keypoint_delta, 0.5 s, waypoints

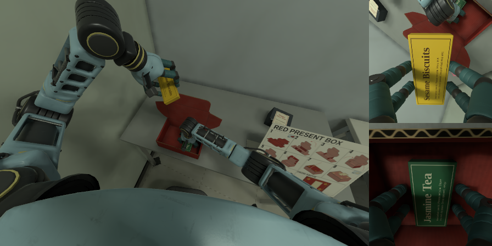R 27 697 302, 3 99 10, -95 0 33, 72, tips 19 -43 131, 19 45 131, -19 44 131, -19 -43 131. L -61 282 329, 37 85 38, -87 46 -17, 48, tips 19 32 130, 19 -33 131, -19 -32 131, -19 32 131. Base. Head 8 58. Camera 1497, 0 85 53, 100 0 0

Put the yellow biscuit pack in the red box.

R500446500t500500500i500499500m500499500r500499500 L500502501512494500487508494t500493499i500512497m500512497r500488498 B500500500
